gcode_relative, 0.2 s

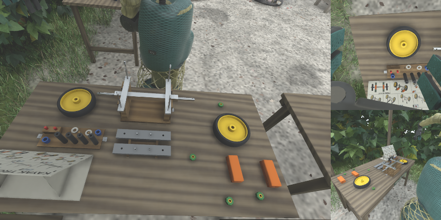R 632 -371 452, 0 0 -100, 0 100 0, 112. Base. Camera 1082 390 768, -56 -15 -82, -36 93 8

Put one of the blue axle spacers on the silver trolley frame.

G91 G1 X0.8 Y1.1 Z-0.3 A0.0 B-0.1 C0.5 S72.0
